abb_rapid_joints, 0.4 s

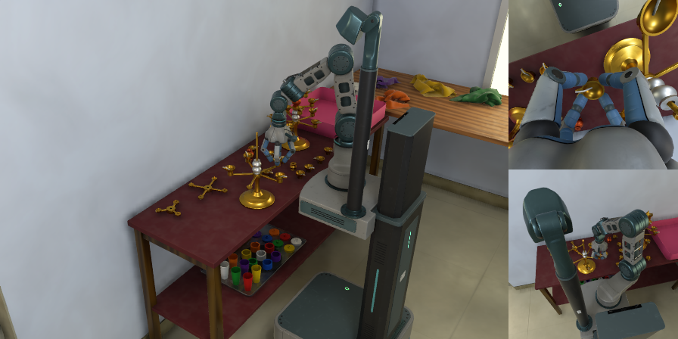R joints 62 -91 4 132 1 44 -1, 384 -16 162, 1 0 -100, 88 48 1, 36, tips 0 -27 156, 26 0 157, 0 28 157, -28 0 157. Torso joints 594. Base. Camera -709 1617 1273, 51 -69 -51, -80 -60 0
MoveAbsJ [62.3,-90.7,3.7,132.4,0.5,43.5,-0.9], vmax, fine, tool0;
g_MoveTo 35.5;
Set_thumb [0.0,-27.0,156.5];
Set_index [26.4,0.0,156.7];
Set_middle [0.0,27.5,156.6];
Set_ring [-28.3,0.0,156.5];
Set_torso [593.8];
Set_base [0.0,0.0,0.0];

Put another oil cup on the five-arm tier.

MoveAbsJ [62.3,-90.7,3.4,132.3,0.5,43.9,-0.9], vmax, fine, tool0;
g_MoveTo 45.3;
Set_thumb [0.0,-31.3,156.6];
Set_index [31.9,0.0,157.0];
Set_middle [0.0,31.8,156.9];
Set_ring [-31.5,0.0,156.7];
